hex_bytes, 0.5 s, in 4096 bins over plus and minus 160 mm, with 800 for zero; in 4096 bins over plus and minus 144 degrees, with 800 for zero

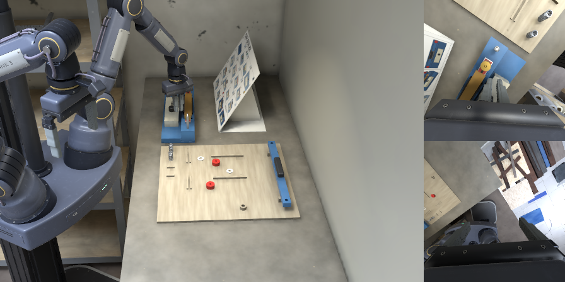R -292 618 918, 0 100 0, -45 0 -89, 110. L -127 1024 1730, 1 100 0, -87 1 -49, 10. Base. Camera 1138, 0 56 83, 100 0 0

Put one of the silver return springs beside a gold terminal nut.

800800800800800800000C65BDA8A77FD7FC5F1B67800800800
